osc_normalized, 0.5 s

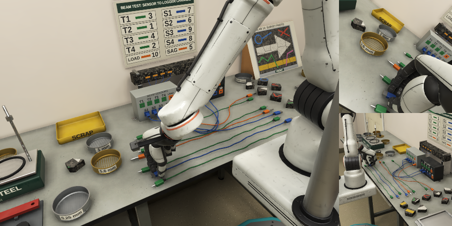R 303 381 22, 0 3 -100, 100 -1 0, 9, tips 20 51 176, 34 80 178, 8 82 178, -14 57 88, -30 57 79. Base. Camera -234 552 539, 80 -34 -49, -44 -90 -9

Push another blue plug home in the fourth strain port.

[0.161, -0.131, 0.242, 0.000, 0.000, -0.259, 1.00, 0.000, 0.000, 0.000, 0.000, 0.000, 0.000, 0.000, 0.000, 0.000, -0.005, 0.010, -0.035, -0.005, 0.010, -0.027, 0.000, 0.000, 0.000]
